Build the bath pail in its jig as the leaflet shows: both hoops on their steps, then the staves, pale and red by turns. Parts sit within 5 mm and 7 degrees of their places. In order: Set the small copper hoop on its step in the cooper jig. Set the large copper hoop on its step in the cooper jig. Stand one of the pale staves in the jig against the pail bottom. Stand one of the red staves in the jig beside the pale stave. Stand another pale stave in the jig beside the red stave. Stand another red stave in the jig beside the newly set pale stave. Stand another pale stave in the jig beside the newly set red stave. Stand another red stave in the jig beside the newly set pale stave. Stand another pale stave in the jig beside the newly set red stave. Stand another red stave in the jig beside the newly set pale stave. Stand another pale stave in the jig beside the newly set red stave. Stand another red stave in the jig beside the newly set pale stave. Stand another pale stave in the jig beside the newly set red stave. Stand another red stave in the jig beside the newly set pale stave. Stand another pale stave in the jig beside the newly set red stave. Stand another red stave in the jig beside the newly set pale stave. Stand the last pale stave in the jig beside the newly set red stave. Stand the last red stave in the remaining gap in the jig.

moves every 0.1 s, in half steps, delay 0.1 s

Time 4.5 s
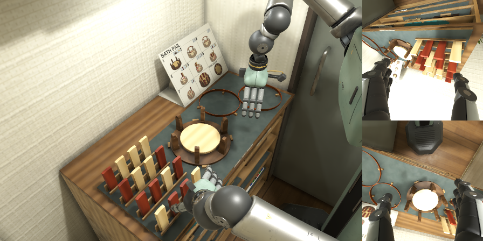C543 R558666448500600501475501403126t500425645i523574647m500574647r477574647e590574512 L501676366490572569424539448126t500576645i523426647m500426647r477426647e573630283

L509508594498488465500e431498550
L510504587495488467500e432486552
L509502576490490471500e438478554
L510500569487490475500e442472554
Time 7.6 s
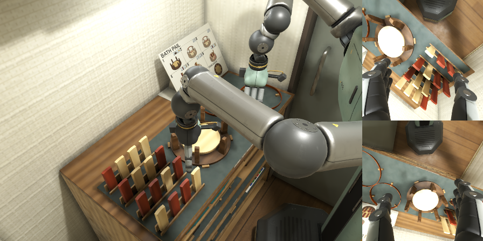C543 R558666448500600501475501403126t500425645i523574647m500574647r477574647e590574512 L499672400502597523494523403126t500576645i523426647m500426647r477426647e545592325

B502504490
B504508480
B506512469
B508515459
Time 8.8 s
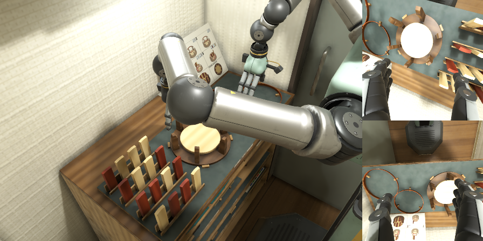C543 R564666469501600500434501425126t500425645i523574647m500574647r477574647e621574512 L489672453512597520451523416126t500576645i523426647m500426647r477426647e497592366

B516528423
B515526426
B513525432
B512523438
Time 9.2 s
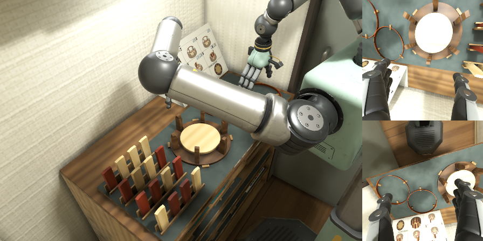C543 R570666478501600500419501441126t500425645i523574647m500574647r477574647e636574507 L493672479516597516433523429126t500576645i523426647m500426647r477426647e482592392

B511520446
B509517454
B507514463
B505510474
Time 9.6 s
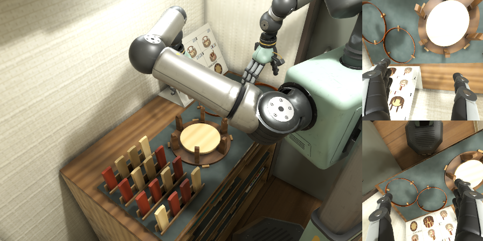C543 R575667483501600500411501454126t500425645i523574647m500574647r477574647e644574502 L499672495518597514424523439126t500576645i523426647m500426647r477426647e475592411

B503506484
B501502494
hold
hold
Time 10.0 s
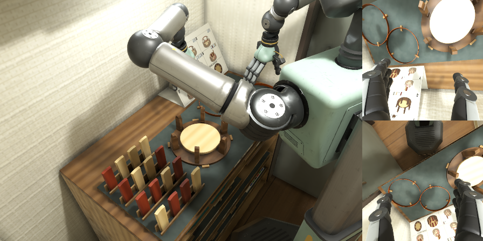C543 R576666484501600500410501456126t500425645i523574647m500574647r477574647e646574501 L501672498518597514422523442126t500576645i523426647m500426647r477426647e474592415

hold
hold
R499502503t500502500i500498500m500498500r500498500 L502500499t500498500i500502500m500502500r500502500
R499504507t500505500i500495500m500495500r500495500 L504502500t500494500i500506500m500506500r500506500
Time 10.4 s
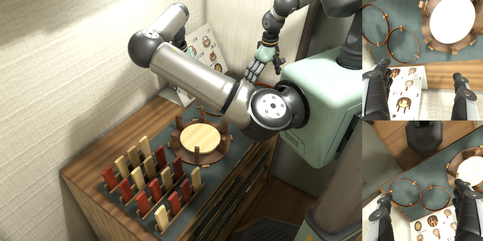C543 R576667485501600500410501456126t500425645i523573647m500573647r477573647e645574501 L501672498518597514422523442126t500575645i523427647m500427647r477427647e474592415

R498506514501498502500t500508500i500492500m500492500r500492500 L507506501t500491500i500509500m500509500r500509500
R496510522499498503500t500510500i500490500m500490500r500490500 L510508502t500490500i500510500m500510500r500510500
R492516529499498503500t500510500i500490500m500490500r500490500 L513510504t500490500i500510500m500510500r500510500
R491520536499496503500t500508499i500489499m500489499r500489499 L514514506t500492500i500510500m500510500r500510500
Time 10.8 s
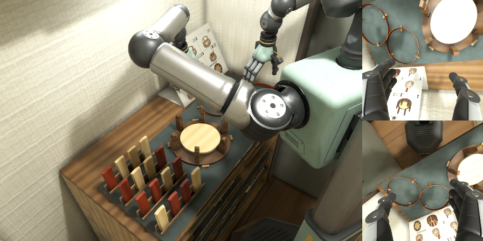C543 R575669489500600499411499455108t500436646i523561647m500561647r477561647e645576503 L502674499518597514422523442108t500564645i523439647m500439647r477439647e474593416

R489522539499496503500t500507499i500489499m500489499r500489499 L517518507t500494500i500511500m500511500r500511500
R488522542498496505500t500506500i500489500m500489500r500489500 L517520507t500494500i500511500m500511500r500511500
R488522542498494505500t500506500i500490500m500490500r500490500 L520522508t500493500i500511500m500511500r500511500
R489522544500494504500t500508500i500489500m500489500r500489500 L522524509t500492499i500511500m500511500r500511500
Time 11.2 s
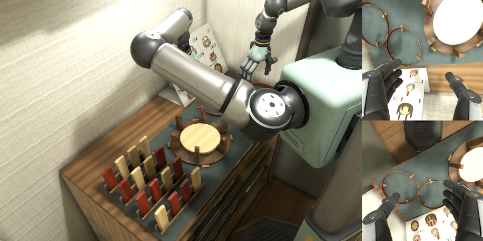C543 R571674499497600498412496452088t500443645i523548647m500548647r477548647e645581505 L505679501518597513422523442088t500557646i523452647m500452647r477452647e475595419

R488524542498496505500t500509500i500489500m500489500r500489500e492516506 L521526510500502500500t500492499i500511500m500511500r500511500
R488524542498496505500t500510500i500488500m500488500r500488500 L521528510t500491500i500512500m500512500r500512500
R489522544498494505500t500510499i500488500m500488500r500488500 L521526510t500491500i500512500m500512500r500512500
R487522545498494505500t500510500i500488500m500488500r500488500 L522526509t500490500i500512500m500512500r500512500
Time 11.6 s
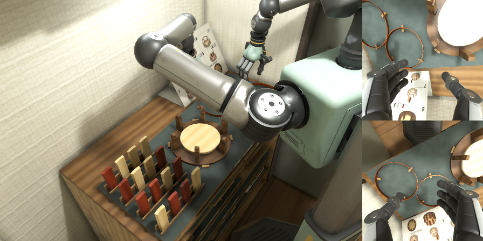C543 R568680509494600495415492448064t500453645i523535647m500535647r477535647e644585507 L510685504519597513422523442065t500548645i523465647m500465647r477465647e477598423

R488522542498494505500t500510500i500488500m500488500r500488500 L521528510t500490500i500512500m500512500r500512500
R488524542498494505500t500510500i500489500m500489500r500489500 L520528508t500490500i500511500m500511500r500511500
R488524542498494505500t500511500i500495500m500495500r500495500 L517528507t500489500i500506500m500506500r500506500
R486522543498494505500t500512500i500496500m500496500r500496500 L515528508t500489500i500504500m500504500r500504500
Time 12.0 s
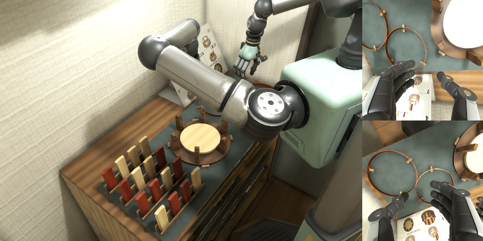C543 R565685518490599493418488445041t500464645i523522647m500522647r477522647e642589509 L514692506518597513422523442041t500537645i523478647m500478647r477478647e478602427

R488522542497494504500t500512500 L514530506500502500500t500488500e509514518
R488524542497494504500t500506500i500499500m500499500r500499500 L515530504e513512521
R488526542498494505500t500508498i500494499m500494499r500494499 L513530504t500492498i500505499m500505499r500505499
R489528539498494505500t500502500i500499500m500499500r500499500 L511532504t500498500i500501500m500501500r500501500
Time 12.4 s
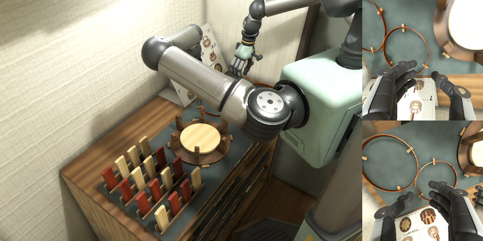C543 R561691528488599490421484441028t500474645i523520646m500520646r477520646e638594510 L517699508519597513421522443028t500526645i523480647m500480647r477480647e480605430

R489530537498496505500t500504500 L508528503t500496500
R489534535500496504500t500507498i500498499m500498499r500498499 L507526501t500493498i500502499m500502499r500502499
R492538529499494503500t500515495i500493498m500493498r500493498 L506524499t500497500i500499500m500499500r500499500
R494540523497494504500t500501500i500501500m500501500r500501500 L504522500
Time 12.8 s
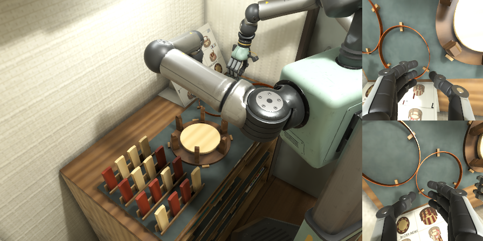C543 R559699536485598487424481438017t500481643i523517645m500517645r477517645e633601510 L518705508519597513421523443021t500521644i523482646m500482646r477482646e481609432

R495538516t500497502 L504520498500502500500
R498536510499498503500e479524499 L504518498
R500534504 L501514497
R500528500499498503500 L501512497
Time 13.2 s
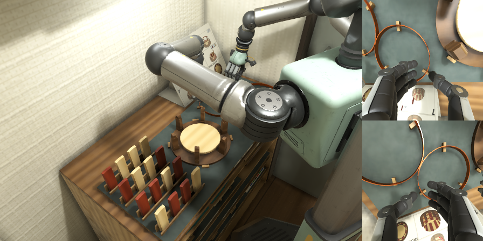C543 R558707539484598485425478437022t500479645i523519646m500519646r477519646e629606511 L518710509519597512420523444023t500522645i523480647m500480647r477480647e481611433

R502522499 L501510497
R504518498 L501508497
R501512497 L502504499
R501508497 L502502499
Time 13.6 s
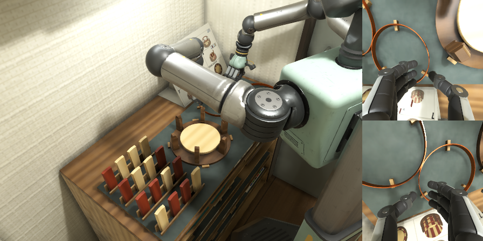C543 R558712539483597485426477437023t500479645i523519646m500519646r477519646e629609511 L518712509519597512421523444024t500522645i523480647m500480647r477480647e481612433

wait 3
R504498498
hold
R505498497
R504496496
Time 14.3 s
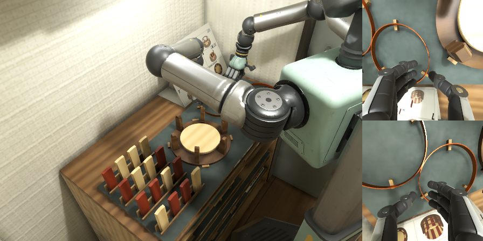C543 R558712539483597485426477437023t500479645i523519646m500519646r477519646e629609511 L518712509519597513421523444024t500522645i523480647m500480647r477480647e481613434

hold
R503498496
hold
L501500497
R500508496500498500500 L500508496
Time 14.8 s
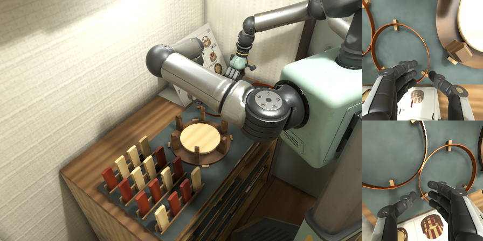C543 R558712539483597485426477437023t500479645i523519646m500519646r477519646e630609511 L518712509519597513421523444024t500522645i523480647m500480647r477480647e481613434

R497522495t500501500 L499522494t500499500i500501500m500501500r500501500
R496538493t500505500i500497501m500497501r500497501 L498538492t500496500i500505500m500505500r500505500
R497550495501498502500i500496501m500496501r500496501 L498552492501500502500t500494498i500503499m500503499r500503499e505526509
R500546496t500501500i500499500m500499500r500499500 L500548496t500499500i500501500m500501500r500501500
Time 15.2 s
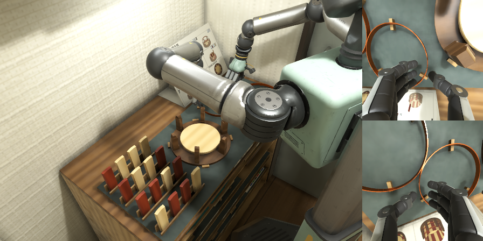C543 R557719538483597484426477436020t500481645i523519647m500519647r477519647e627614511 L518718508519597512421522444019t500520645i523483647m500483647r477483647e481617434

R501534497t500505498i500497499m500497499r500497499 L504536498t500498500i500502500m500502500r500502500
R501522497t500501500i500498500m500498500r500498500 L504522498t500493498i500504499m500504499r500504499
R503516496e493526499 L501516497t500501500i500500501m500500501r500500501
R503508496e496522500 Lt500499500i500501500m500501500r500501500
